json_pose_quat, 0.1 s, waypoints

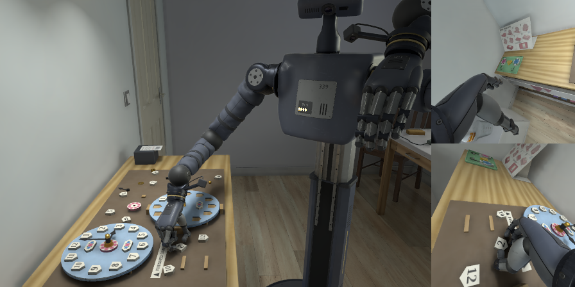R 526 -215 23, -4 29 -96, 99 16 0, 19, tips 17 23 107, 17 71 107, 6 43 74, -10 40 66, -21 39 59. L 475 268 456, 0 0 -100, -100 0 0, 96, tips 15 12 123, 21 -106 124, 4 -106 125, -12 -107 122, -28 -104 102. Base. Camera 1042 403 607, -71 -64 -30, -66 75 -2
{"right": {"position": [0.526, -0.215, 0.023], "rotation": [0.112, -0.639, -0.754, -0.098], "gripper": 0.019, "thumb": [0.017, 0.023, 0.107], "index": [0.017, 0.071, 0.107], "middle": [0.006, 0.043, 0.074], "ring": [-0.010, 0.040, 0.066], "little": [-0.021, 0.039, 0.059]}, "left": {"position": [0.475, 0.268, 0.456], "rotation": [0.000, 0.707, -0.707, 0.000], "gripper": 0.096, "thumb": [0.015, 0.012, 0.123], "index": [0.021, -0.106, 0.124], "middle": [0.004, -0.106, 0.125], "ring": [-0.012, -0.107, 0.122], "little": [-0.028, -0.104, 0.102]}, "base": [0.000, 0.000, 0.000]}

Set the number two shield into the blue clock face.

{"right": {"position": [0.526, -0.214, 0.013], "rotation": [0.112, -0.638, -0.756, -0.097], "gripper": 0.012, "thumb": [0.017, 0.028, 0.107], "index": [0.017, 0.065, 0.108], "little": [-0.020, 0.039, 0.059]}}
